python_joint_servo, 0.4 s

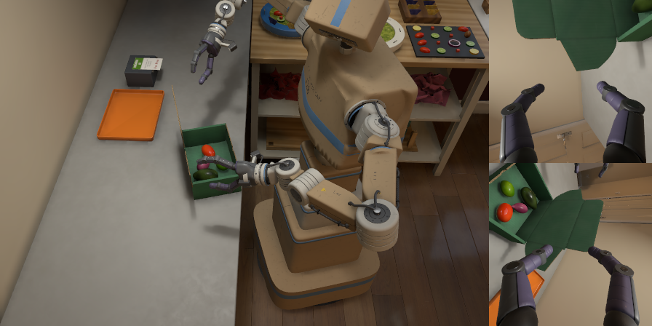R joints 117 65 -100 127 -30 1 111, 451 -151 298, 53 73 -43, 32 29 90, 57, tips 0 -37 146, 0 37 147. L joints 103 71 -112 137 -5 -38 95, 484 218 238, 86 -43 -28, -25 12 -96, 85, tips 0 51 146, 0 -51 147. Torso joints 438. Base. Camera 560 1029 1219, -14 -64 -76, -98 22 0
right.servo_j([2.038, 1.138, -1.740, 2.212, -0.525, 0.019, 1.945])
right.gripper.move(0.057)
right.move_thumb(0.000, -0.037, 0.146)
right.move_index(0.000, 0.037, 0.147)
left.servo_j([1.791, 1.246, -1.949, 2.394, -0.082, -0.665, 1.655])
left.gripper.move(0.085)
left.move_thumb(0.000, 0.051, 0.146)
left.move_index(0.000, -0.051, 0.147)
torso.move(0.438)
base.move(0.000, 0.000, 0.000)

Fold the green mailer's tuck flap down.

right.servo_j([2.184, 0.672, -1.699, 1.927, -0.705, -0.155, 2.248])
left.servo_j([1.785, 1.107, -1.954, 2.379, -0.035, -0.898, 1.693])
